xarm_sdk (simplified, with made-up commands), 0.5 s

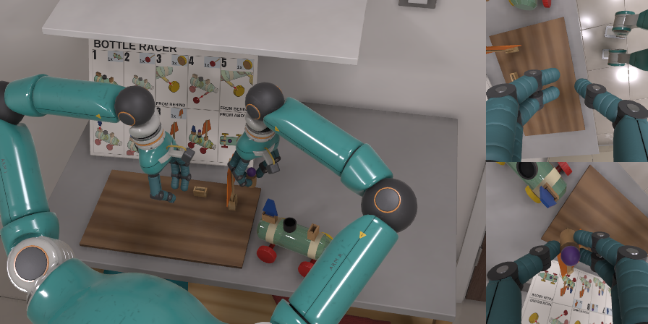R 479 -19 216, 9 16 -98, -79 62 3, 14, tips 0 -15 145, 12 15 146, -12 16 147. L 353 95 245, 11 -18 -98, -99 0 -11, 16, tips 0 17 145, 12 -16 146, -12 -16 146. Camera -494 -503 1362, 62 32 -71, 43 -90 -3
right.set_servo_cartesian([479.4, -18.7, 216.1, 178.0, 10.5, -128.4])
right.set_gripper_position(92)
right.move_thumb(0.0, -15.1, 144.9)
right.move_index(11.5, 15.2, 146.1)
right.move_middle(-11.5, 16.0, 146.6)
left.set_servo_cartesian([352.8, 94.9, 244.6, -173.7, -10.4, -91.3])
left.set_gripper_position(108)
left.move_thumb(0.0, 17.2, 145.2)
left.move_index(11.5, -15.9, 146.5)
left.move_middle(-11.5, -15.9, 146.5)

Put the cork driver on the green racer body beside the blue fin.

right.set_servo_cartesian([479.5, -104.6, 182.8, 177.8, 12.1, -105.5])
right.set_gripper_position(0)
right.move_thumb(0.0, -11.4, 143.0)
right.move_index(11.5, 14.1, 146.2)
right.move_middle(-11.5, 12.1, 145.6)
left.set_servo_cartesian([352.9, 94.7, 244.5, -173.8, -10.3, -91.3])
left.set_gripper_position(113)
left.move_thumb(0.0, 17.1, 145.2)
left.move_index(11.5, -16.4, 145.8)
left.move_middle(-11.5, -16.2, 146.6)
